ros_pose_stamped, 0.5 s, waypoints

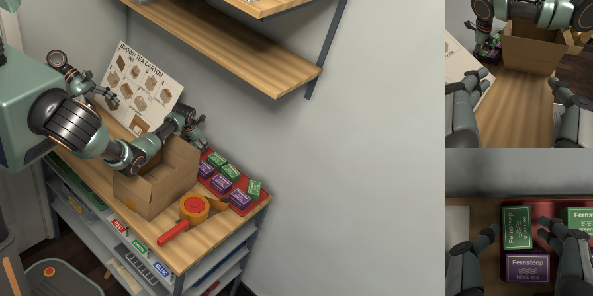R 684 -243 45, 43 -7 -90, -16 -99 0, 63, tips 0 -40 146, 12 39 147, -12 39 147. L 444 26 223, 8 -86 -50, -100 -9 0, 99, tips 0 59 146, 12 -58 147, -12 -58 147. Base. Camera -431 -835 1178, 69 29 -67, 51 -84 16
right_pose: {position: {x: 0.6838, y: -0.2431, z: 0.0450}, orientation: {x: 0.972, y: -0.079, z: 0.222, w: 0.017}}
right_gripper: {position: 0.0627}
right_thumb: {thumb_x: 0.0000, thumb_y: -0.0405, thumb_z: 0.1457}
right_index: {index_x: 0.0115, index_y: 0.0393, index_z: 0.1465}
right_middle: {middle_x: -0.0115, middle_y: 0.0393, middle_z: 0.1468}
left_pose: {position: {x: 0.4443, y: 0.0257, z: 0.2234}, orientation: {x: 0.637, y: -0.585, z: 0.371, w: 0.337}}
left_gripper: {position: 0.0993}
left_thumb: {thumb_x: 0.0000, thumb_y: 0.0586, thumb_z: 0.1455}
left_index: {index_x: 0.0115, index_y: -0.0576, index_z: 0.1468}
left_middle: {middle_x: -0.0115, middle_y: -0.0579, middle_z: 0.1469}
base: {forward: 0.0000, left: 0.0000, turn_left: 0.000}

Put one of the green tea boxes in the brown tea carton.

right_pose: {position: {x: 0.6842, y: -0.2433, z: 0.0342}, orientation: {x: 0.970, y: -0.080, z: 0.229, w: 0.017}}
right_gripper: {position: 0.0583}
right_thumb: {thumb_x: 0.0000, thumb_y: -0.0365, thumb_z: 0.1457}
right_index: {index_x: 0.0115, index_y: 0.0353, index_z: 0.1465}
right_middle: {middle_x: -0.0115, middle_y: 0.0353, middle_z: 0.1468}
left_pose: {position: {x: 0.4445, y: 0.0261, z: 0.2233}, orientation: {x: 0.636, y: -0.586, z: 0.372, w: 0.337}}
left_gripper: {position: 0.0998}
left_thumb: {thumb_x: 0.0000, thumb_y: 0.0594, thumb_z: 0.1452}
left_index: {index_x: 0.0115, index_y: -0.0581, index_z: 0.1461}
left_middle: {middle_x: -0.0115, middle_y: -0.0584, middle_z: 0.1461}
base: {forward: 0.0001, left: 0.0003, turn_left: 0.000}
